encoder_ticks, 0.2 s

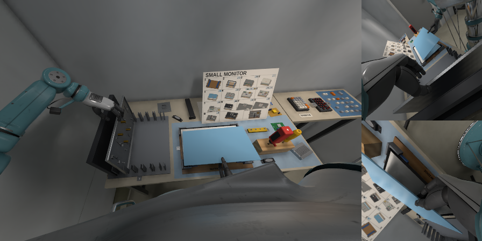R joints -18 44 -64 112 -61 -73 -74, 228 -266 106, 98 -20 6, 5 -6 -100, 0, tips 16 40 125, 21 53 125, 5 54 124. L joints 63 32 -58 66 97 -84 -75, 500 182 259, 0 0 -100, 18 98 0, 34, tips 15 -22 124, 21 -71 126, 4 -71 125. Torso joints 476. Base. Head -16 54. Camera 95 -19 714, 56 -16 -81, -27 -96 0
1839,2552,1324,3325,1349,1218,1207,0,16,40,125,21,53,125,5,54,124,2762,2416,1390,2803,3154,1097,1193,34,15,-22,124,21,-71,126,4,-71,125,476,0,0,2048,1871,2668

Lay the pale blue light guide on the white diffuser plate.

1839,2551,1323,3321,1341,1217,1212,0,21,78,103,19,28,112,5,44,119,2758,2416,1389,2801,3152,1100,1188,34,15,-22,124,21,-71,126,4,-71,125,476,0,0,2048,1870,2668
